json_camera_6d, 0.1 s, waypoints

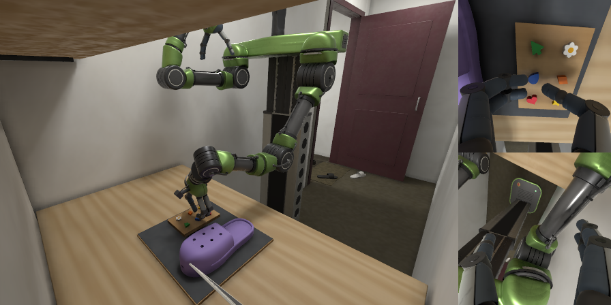R -57 -457 1007, 14 90 42, -95 -1 32, 126, tips 0 -75 146, 12 74 147, -12 74 147. L -111 222 780, 1 94 33, -67 -24 70, 20, tips 0 19 129, 12 -18 131, -12 -18 131. Base. Camera 1364, -1 -94 -34
{"right": {"position": [-0.057, -0.457, 1.007], "rotation": [-0.293, 0.437, -0.850, -0.946, -0.006, 0.323], "gripper": 0.126, "thumb": [0.000, -0.075, 0.146], "index": [0.012, 0.074, 0.147], "middle": [-0.012, 0.074, 0.147]}, "left": {"position": [-0.111, 0.222, 0.780], "rotation": [-0.738, 0.234, -0.633, -0.675, -0.240, 0.698], "gripper": 0.020, "thumb": [0.000, 0.019, 0.129], "index": [0.012, -0.018, 0.131], "middle": [-0.012, -0.018, 0.131]}, "base": [0.000, 0.000, 0.000]}

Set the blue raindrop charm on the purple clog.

{"right": {"position": [-0.056, -0.458, 1.007], "rotation": [-0.293, 0.438, -0.850, -0.946, -0.006, 0.323], "gripper": 0.126, "thumb": [0.000, -0.075, 0.146], "index": [0.012, 0.074, 0.147], "middle": [-0.012, 0.074, 0.147]}, "left": {"position": [-0.111, 0.236, 0.785], "rotation": [-0.738, 0.232, -0.634, -0.675, -0.241, 0.698], "gripper": 0.020, "thumb": [0.000, 0.018, 0.129], "index": [0.012, -0.017, 0.130], "middle": [-0.012, -0.017, 0.130]}, "base": [0.000, -0.001, 0.000]}
